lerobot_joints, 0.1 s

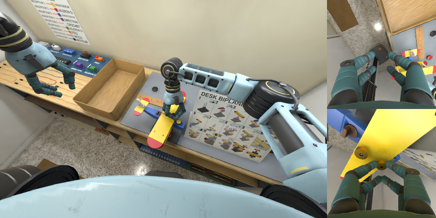R joints 77 13 -88 81 -84 102 -39, 396 -23 213, -37 -12 -92, 32 -95 0, 14, tips 19 -15 131, 19 16 131, -19 6 127, -19 -6 127. L joints 111 85 -84 120 -74 112 1, 359 357 416, 0 0 -100, 80 -60 0, 26, tips 19 21 131, 19 -21 131, -19 -21 131, -19 21 131. Torso joints 856. Base. Head 5 57. Camera 124 8 692, 54 4 -84, 8 -100 0
{"right_j1.pos": 77.3, "right_j2.pos": 12.9, "right_j3.pos": -87.5, "right_j4.pos": 81.2, "right_j5.pos": -84.3, "right_j6.pos": 102.2, "right_j7.pos": -38.7, "right_grip.pos": 13, "right_thumb_x.pos": 18.9, "right_thumb_y.pos": -14.7, "right_thumb_z.pos": 130.5, "right_index_x.pos": 18.6, "right_index_y.pos": 16.0, "right_index_z.pos": 130.9, "right_middle_x.pos": -18.6, "right_middle_y.pos": 5.9, "right_middle_z.pos": 126.8, "right_ring_x.pos": -18.6, "right_ring_y.pos": -5.8, "right_ring_z.pos": 127.0, "left_j1.pos": 110.6, "left_j2.pos": 84.5, "left_j3.pos": -83.6, "left_j4.pos": 119.6, "left_j5.pos": -74.2, "left_j6.pos": 112.1, "left_j7.pos": 1.2, "left_grip.pos": 23, "left_thumb_x.pos": 18.6, "left_thumb_y.pos": 21.0, "left_thumb_z.pos": 130.6, "left_index_x.pos": 18.6, "left_index_y.pos": -21.5, "left_index_z.pos": 131.0, "left_middle_x.pos": -18.6, "left_middle_y.pos": -20.7, "left_middle_z.pos": 131.0, "left_ring_x.pos": -18.6, "left_ring_y.pos": 20.5, "left_ring_z.pos": 130.7, "t1.pos": 856.0, "forward.pos": 0.0, "left.pos": 0.0, "turn_left.pos": 0.0, "pan.pos": 4.6, "tilt.pos": 57.2}

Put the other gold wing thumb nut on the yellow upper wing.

{"right_j1.pos": 74.2, "right_j2.pos": 21.4, "right_j3.pos": -83.5, "right_j4.pos": 88.0, "right_j5.pos": -82.0, "right_j6.pos": 92.8, "right_j7.pos": -7.2, "right_grip.pos": 0, "right_thumb_x.pos": 19.1, "right_thumb_y.pos": -2.2, "right_thumb_z.pos": 125.7, "right_index_x.pos": 18.6, "right_index_y.pos": -4.7, "right_index_z.pos": 121.9, "right_middle_x.pos": -18.6, "right_middle_y.pos": -2.7, "right_middle_z.pos": 122.8, "right_ring_x.pos": -18.6, "right_ring_y.pos": 2.9, "right_ring_z.pos": 123.0, "left_j1.pos": 110.6, "left_j2.pos": 84.5, "left_j3.pos": -83.6, "left_j4.pos": 119.5, "left_j5.pos": -74.3, "left_j6.pos": 112.1, "left_j7.pos": 1.1, "left_grip.pos": 24, "left_thumb_x.pos": 18.6, "left_thumb_y.pos": 21.8, "left_thumb_z.pos": 130.6, "left_index_x.pos": 18.6, "left_index_y.pos": -21.2, "left_index_z.pos": 130.9, "left_middle_x.pos": -18.6, "left_middle_y.pos": -20.9, "left_middle_z.pos": 131.0, "left_ring_x.pos": -18.6, "left_ring_y.pos": 20.1, "left_ring_z.pos": 130.5, "t1.pos": 855.9, "forward.pos": 0.0, "left.pos": -0.1, "turn_left.pos": 0.0, "pan.pos": 4.5, "tilt.pos": 57.2}
